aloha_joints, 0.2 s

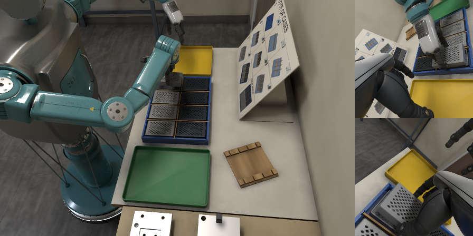R joints 77 -1 -68 75 77 -75 -21, 457 127 68, -6 -8 -100, 0 100 -8, 41, tips 15 8 124, 15 84 125, 6 45 63. L joints 91 72 -73 114 97 -63 -8, 475 265 158, 0 0 -100, -65 76 0, 51, tips 15 -1 124, 15 -92 126, 6 -43 74. Torso joints 266. Base. Camera 647 -716 826, -13 63 -76, 99 11 -8
[1.593, 1.255, -1.275, 1.998, 1.687, -1.097, -0.140, 0.53, 0.015, -0.001, 0.124, 0.015, -0.092, 0.126, 0.006, -0.043, 0.074, 1.348, -0.025, -1.180, 1.312, 1.336, -1.314, -0.358, 0.43, 0.015, 0.008, 0.124, 0.015, 0.084, 0.125, 0.006, 0.045, 0.063, 0.266, 0.000, 0.000, 0.000]

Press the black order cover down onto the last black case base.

[1.592, 1.255, -1.276, 1.998, 1.687, -1.096, -0.140, 0.54, 0.015, -0.001, 0.124, 0.015, -0.092, 0.126, 0.006, -0.043, 0.074, 1.373, -0.031, -1.230, 1.280, 1.383, -1.302, -0.362, 0.27, 0.016, 0.019, 0.125, 0.016, 0.074, 0.126, 0.006, 0.045, 0.063, 0.267, 0.000, 0.000, 0.000]
